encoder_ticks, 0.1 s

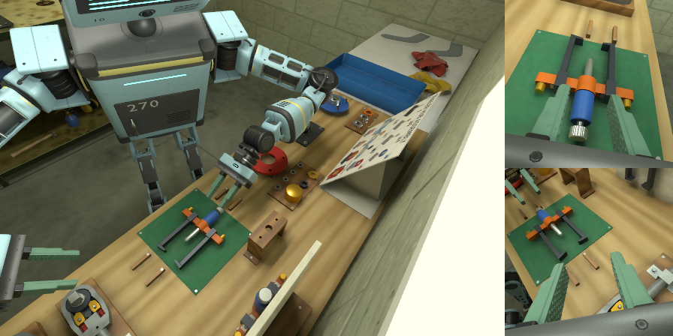R joints 91 52 -48 78 -61 82 -61, 581 -267 195, 9 82 -57, 99 -11 0, 45. L joints 101 53 -94 125 -124 25 19, 468 59 88, 37 -77 -52, -91 -42 -2, 40. Torso joints 420. Base. Camera 871 -70 701, -57 33 -75, 43 90 7
3086,2636,1499,2936,1357,2980,1350,45,3193,2655,983,3471,643,2334,2263,40,420,0,0,2048

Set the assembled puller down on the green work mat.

3088,2636,1499,2937,1356,2980,1351,45,3285,2673,983,3506,757,2399,2238,40,419,0,0,2048
